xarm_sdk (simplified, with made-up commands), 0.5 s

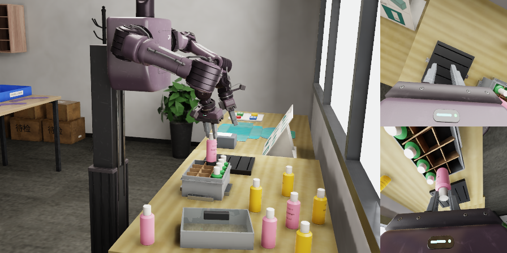R 314 78 209, 11 33 -94, -95 32 0, 23. L 368 364 208, 32 10 -94, 33 -95 1, 35. Base. Camera 621 -1544 624, -23 95 -23, 97 24 2
right.set_servo_cartesian([314.1, 77.6, 209.1, 179.8, 20.1, -108.8])
right.set_gripper_position(176)
left.set_servo_cartesian([368.0, 363.9, 207.9, 179.5, -19.9, 19.2])
left.set_gripper_position(268)
base.move(0.0, 0.0, 0.0)

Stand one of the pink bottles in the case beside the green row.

right.set_servo_cartesian([315.9, 80.5, 176.0, 179.7, 18.6, -108.8])
right.set_gripper_position(139)
left.set_servo_cartesian([367.9, 364.1, 207.8, 179.5, -19.9, 19.2])
base.move(-0.1, -0.1, 0.0)
